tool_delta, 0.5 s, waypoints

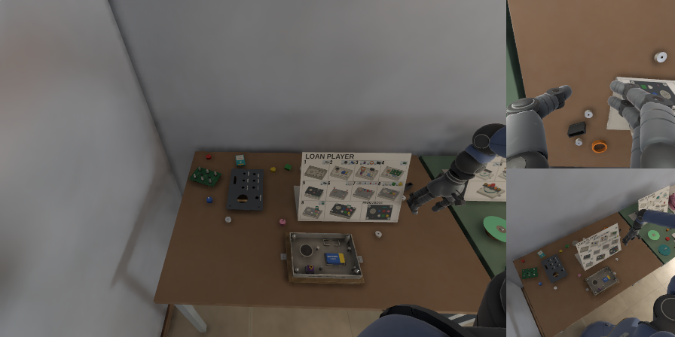R 678 824 539, -3 100 0, -100 -3 1, 66, tips 0 -45 177, 15 44 178, -15 43 178. Base. Camera 923, 0 74 68, 100 1 0

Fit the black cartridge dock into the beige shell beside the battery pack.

R368463511503499487501t500500500i500500500m500500500 B500500499
